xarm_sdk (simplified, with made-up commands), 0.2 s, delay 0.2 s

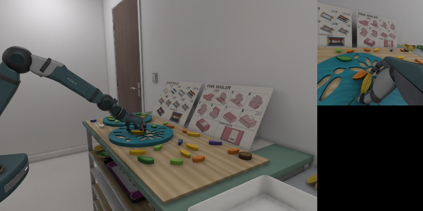R 646 211 50, 16 50 -85, 95 -31 0, 43, tips 14 6 124, 15 83 125, 6 44 66. Base. Camera 548 -818 362, 20 96 -17, 98 -21 -3
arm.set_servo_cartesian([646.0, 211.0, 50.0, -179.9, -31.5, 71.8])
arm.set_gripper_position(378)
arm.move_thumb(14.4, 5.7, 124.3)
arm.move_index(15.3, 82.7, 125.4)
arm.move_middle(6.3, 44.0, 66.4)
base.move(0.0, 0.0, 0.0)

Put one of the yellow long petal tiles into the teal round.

arm.set_servo_cartesian([646.3, 210.6, 44.4, -179.9, -31.5, 71.7])
arm.set_gripper_position(246)
arm.move_thumb(14.2, 10.9, 124.4)
arm.move_index(15.2, 77.8, 125.2)
arm.move_middle(6.3, 44.0, 67.1)
